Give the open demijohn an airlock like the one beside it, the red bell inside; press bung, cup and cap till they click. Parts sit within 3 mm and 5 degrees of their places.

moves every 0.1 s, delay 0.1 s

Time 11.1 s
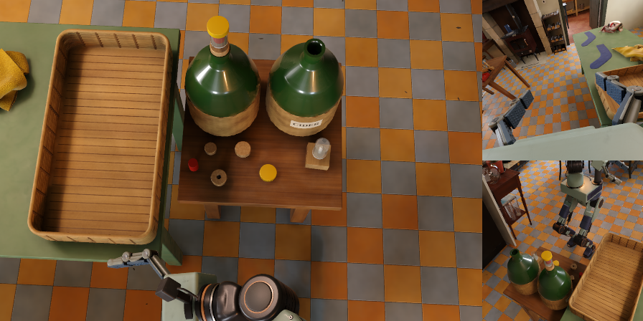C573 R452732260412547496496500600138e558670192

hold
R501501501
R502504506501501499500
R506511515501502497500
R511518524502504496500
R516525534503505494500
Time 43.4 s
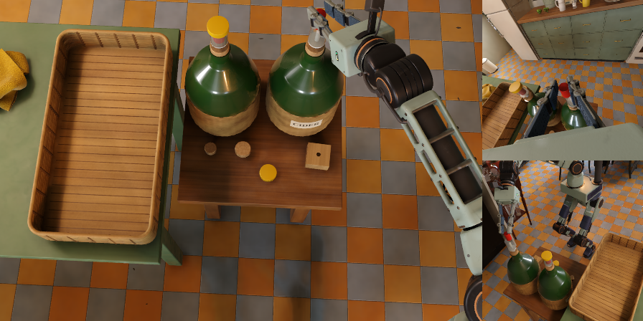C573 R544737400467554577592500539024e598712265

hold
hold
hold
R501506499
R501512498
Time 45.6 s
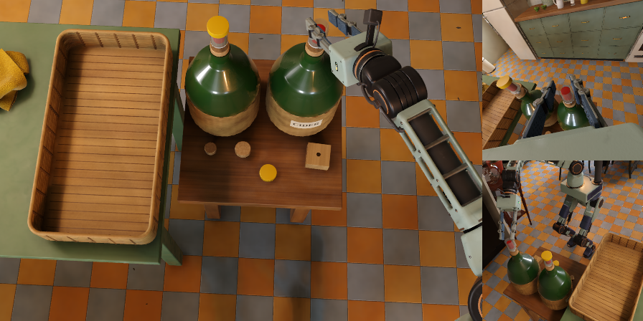C573 R545747400468554578592500538037e600714265

hold
hold
R501494496
R503490490
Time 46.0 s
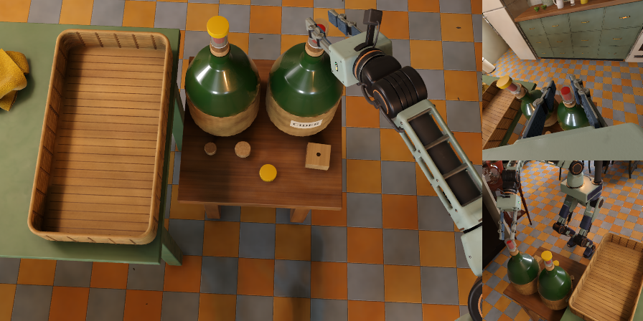C573 R545746399468554578592500538037e601714264

R503496481500501500500
R501508475500501500531
R497524471499502499500
R494538469499502499500
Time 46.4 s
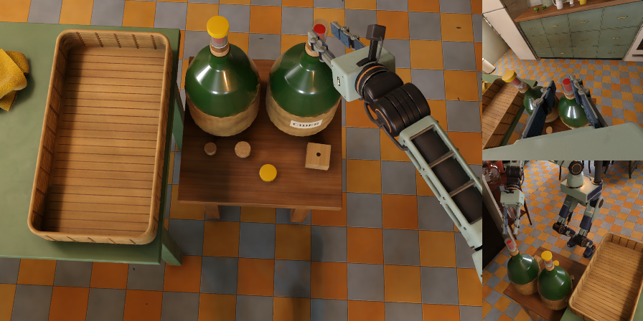C573 R545749389470554578593500536044e603706255

R489544472499502500500
R489544476499503500500
R490538480e471475495
R491531483499501500500e499501502
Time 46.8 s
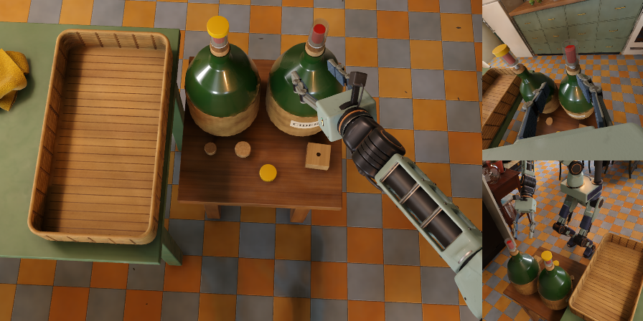C573 R540767378472555579594499534068e593693249

R493530486e524522507
R491532486499501500500e531532510
R488538483499502500500
R487545481
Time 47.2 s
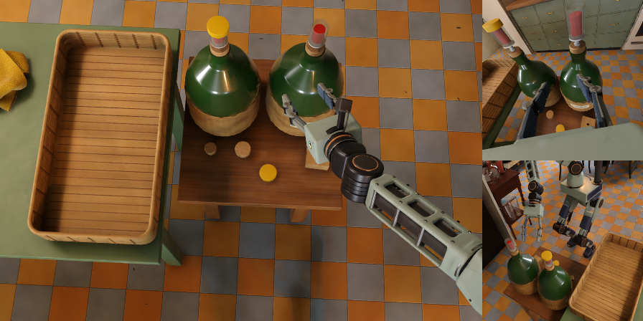C573 R536782371474556578595500532068e605707254

R486546482500502500500
R485548481
R485548481500501500500
R486549482499502500500
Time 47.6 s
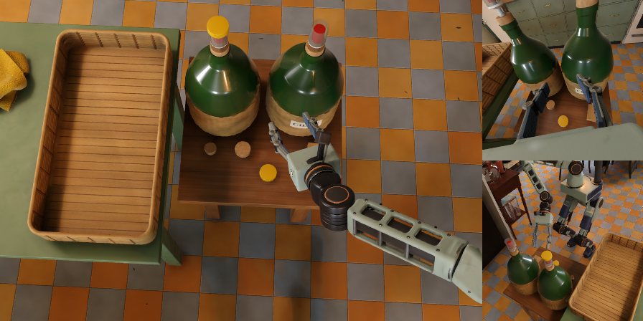C573 R530803363476556579596500529068e612727262

R486551482
R486551483499501500500
R488551484500502500500
R488548486
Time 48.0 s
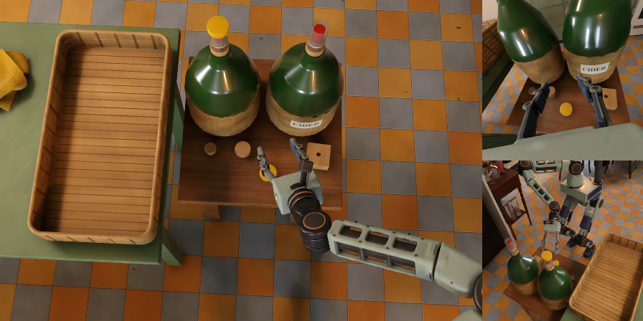C573 R524825355478557579596500527068e612747269

R491544489499501500500
R495535493
R498524497
R499513499
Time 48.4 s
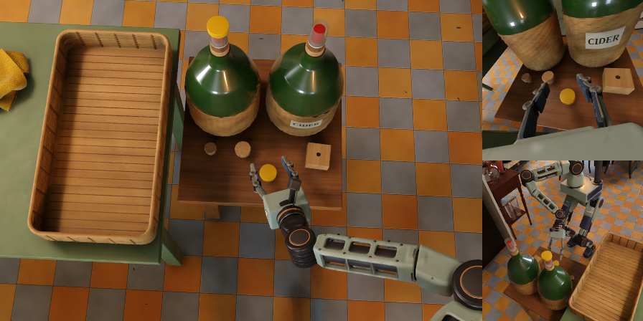C573 R521841352478557579597500526068e611761272

hold
R500501499
hold
hold
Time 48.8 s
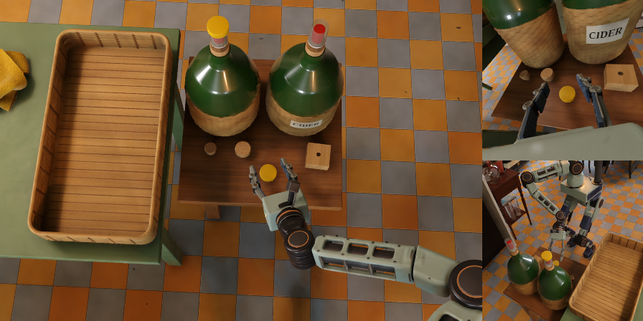C573 R521842351478557579597500526068e610762272

R501505500
R501512500
R501517500
R501519500
